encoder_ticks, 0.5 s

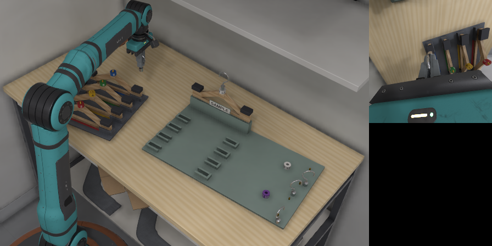R joints -4 3 91 0 86 -83, 685 38 212, 0 -1 -100, -100 6 0, 3. Camera -612 -798 1376, 65 32 -69, 46 -89 3
2006,2078,3088,2043,3026,1107,3

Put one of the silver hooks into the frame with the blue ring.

1874,2108,3073,2049,3008,1200,0
